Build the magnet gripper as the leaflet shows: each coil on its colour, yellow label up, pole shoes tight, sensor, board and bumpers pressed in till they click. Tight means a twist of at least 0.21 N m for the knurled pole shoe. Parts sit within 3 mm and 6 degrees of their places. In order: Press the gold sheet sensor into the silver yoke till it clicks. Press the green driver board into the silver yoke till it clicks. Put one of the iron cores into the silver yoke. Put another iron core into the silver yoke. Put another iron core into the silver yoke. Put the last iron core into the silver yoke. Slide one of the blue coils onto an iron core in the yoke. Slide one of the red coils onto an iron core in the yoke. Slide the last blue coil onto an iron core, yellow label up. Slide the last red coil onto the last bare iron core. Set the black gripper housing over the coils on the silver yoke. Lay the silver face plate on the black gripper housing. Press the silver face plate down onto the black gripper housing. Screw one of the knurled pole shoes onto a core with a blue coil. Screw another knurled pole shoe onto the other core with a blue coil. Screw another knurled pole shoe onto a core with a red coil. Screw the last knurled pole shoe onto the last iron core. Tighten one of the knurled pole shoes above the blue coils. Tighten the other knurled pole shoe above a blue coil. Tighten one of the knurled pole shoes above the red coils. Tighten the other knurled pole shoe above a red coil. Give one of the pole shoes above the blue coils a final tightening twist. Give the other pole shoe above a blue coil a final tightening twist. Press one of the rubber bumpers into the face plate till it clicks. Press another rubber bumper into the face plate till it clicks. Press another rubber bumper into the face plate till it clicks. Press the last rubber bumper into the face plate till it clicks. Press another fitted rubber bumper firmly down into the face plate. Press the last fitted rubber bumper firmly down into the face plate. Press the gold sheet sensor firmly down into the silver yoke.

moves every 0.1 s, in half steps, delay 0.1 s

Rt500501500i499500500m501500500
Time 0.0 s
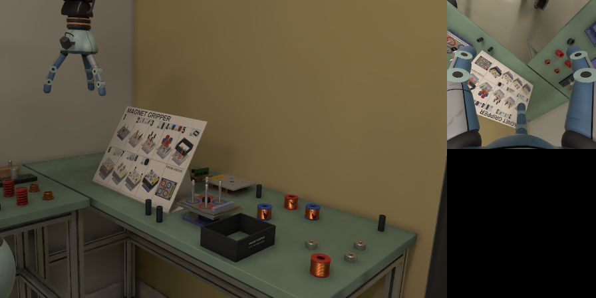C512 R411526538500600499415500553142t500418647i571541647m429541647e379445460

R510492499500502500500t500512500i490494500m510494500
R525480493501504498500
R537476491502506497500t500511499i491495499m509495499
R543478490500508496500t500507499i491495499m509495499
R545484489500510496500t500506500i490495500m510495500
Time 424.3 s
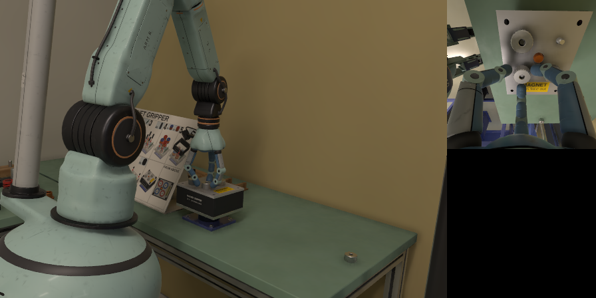C512 R496585536500600500587500549034t500474646i522513647m478512646e472453490

R500500500501390498500
R500500500499388497500
R500500500498388499500
R500500500498388499500
R500502500500388500500
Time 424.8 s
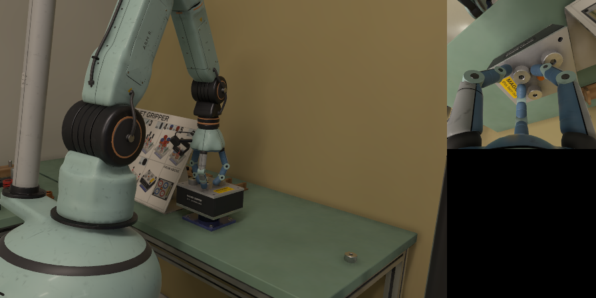C512 R496585536500600500512500599034t500474646i522513647m478512646e472453490

R500500500500388500500
R500500500498390499500
R500500500499390497500
R500500500501390498500
R500500500500388500500
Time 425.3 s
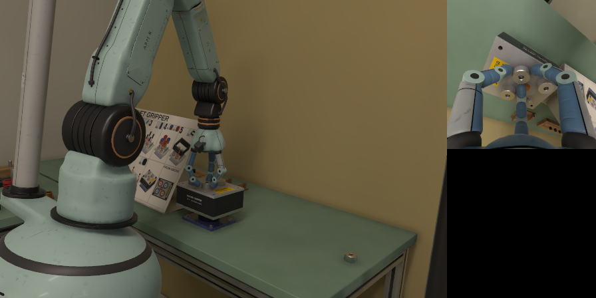C512 R496585536500600500420500560034t500474646i522513647m478512646e472453490

R500500500498390499500
R500502500499390497500
R500504500501390498500
R500504500500390500500
R500502500498398499500
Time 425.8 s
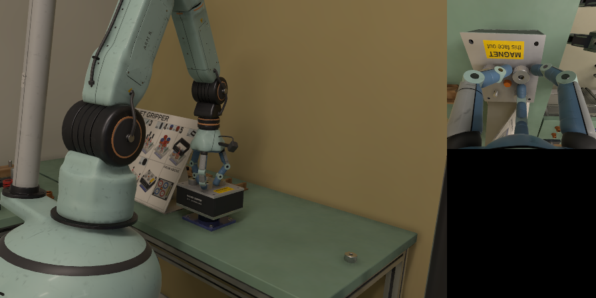C512 R496586536500600500413500450034t500474646i522513647m478512646e472453490

R500500500498436499500
R500500500500478500500
hold
hold
Rt500505500i495497500m504498500
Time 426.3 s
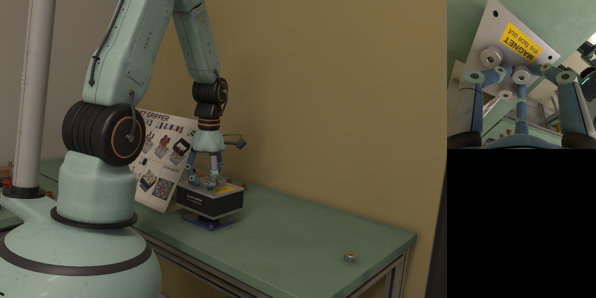C512 R496586536500600500439500421034t500474646i522513647m478512646e472453490

hold
R500500500500502500500
R500500500500504500500t500505500i495497499m504498500
R500500500500506500500t500499500i500499499m501499500
R500500500500516500500t500505498i493496497m506497498
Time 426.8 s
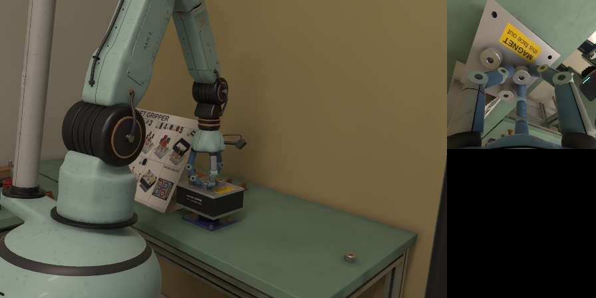C512 R496586536500600500437500422026t500479647i518511647m482511647e472453490

R500500500500552500500t500510495i487492493m511493494
R500500500500588500500t500512495i484492492m513492493
R500500500502606501500t500509496i487493494m511492494
R500500500502612501500t500510496i485493493m512492494
R500498500500610500500t500512495i484492492m513491493
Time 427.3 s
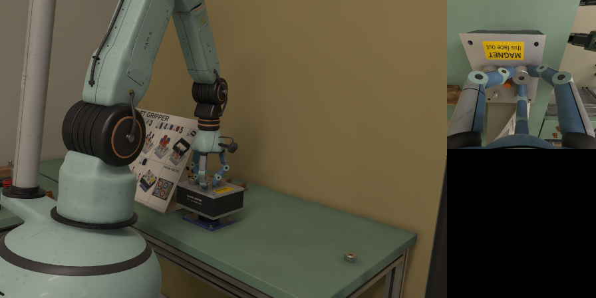C512 R496586536500600501400500491024t500480646i517509646m483510646e472453490

R500498500499610502500i483492492m514490492
R500500500501610503500
R500500500502612501500
R500498500500610500500
R500498500500610500500
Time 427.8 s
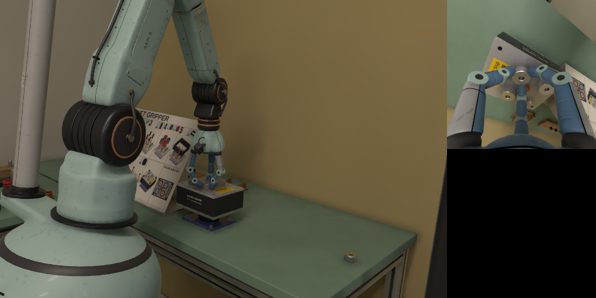C512 R496586536500600500442500581023t500480646i517510647m483510646e472453490

R500500500502612501500
R500500500502610501500
R500500500501610503500
R500500500501610503500
R501500498500610500500
